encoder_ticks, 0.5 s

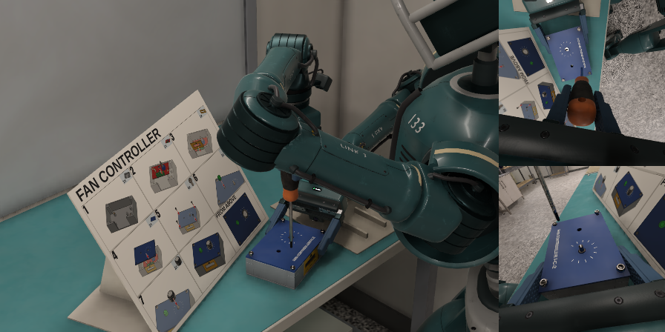R joints 34 59 -70 128 -101 19 -31, 333 -33 880, 22 89 -39, 97 -24 0, 100. L joints 121 24 -96 114 -60 86 -44, 328 38 1077, -1 1 -100, -75 66 2, 33. Torso joints 374. Base. Camera 42 1240 1783, 25 -83 -49, -96 -28 -2
2436,2718,1252,3506,897,2269,1699,100,3429,2316,959,3343,1365,3027,1551,33,374,0,0,2048

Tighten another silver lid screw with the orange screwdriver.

2436,2718,1253,3506,894,2270,1703,90,3522,2191,844,3229,1451,2932,2228,0,374,0,0,2048
